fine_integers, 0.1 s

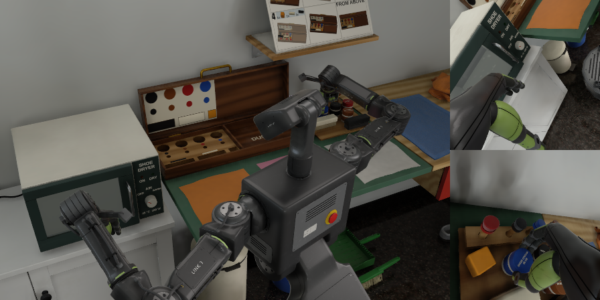R 437 -605 56, -1 0 -100, 57 -82 0, 37, tips 16 20 124, 24 72 125, 6 71 125, -9 40 60, -21 40 54. L 235 472 123, -6 6 -100, -70 71 9, 96, tips 15 12 123, 21 -106 124, 4 -106 125, -13 -107 122, -28 -104 102. Base. Camera -673 814 1056, 64 -52 -57, -63 -78 0
43746,-60530,5647,29945,9456,-112,3652,1556,2030,12433,2384,7232,12511,617,7132,12542,-949,4031,5959,-2111,3989,5408,23488,47197,12267,11700,-28729,-1241,9600,1506,1200,12308,2109,-10565,12424,399,-10619,12530,-1252,-10690,12154,-2812,-10437,10222,0,0,0

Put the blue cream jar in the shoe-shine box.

43772,-60503,5902,29938,9453,-104,2174,1734,4387,11839,2243,6060,12249,592,5870,12148,-949,4131,5659,-2111,4089,5208,23498,47209,12260,11698,-28725,-1225,9600,1506,1200,12308,2109,-10565,12424,399,-10618,12530,-1252,-10691,12154,-2812,-10436,10223,-1,-1,1
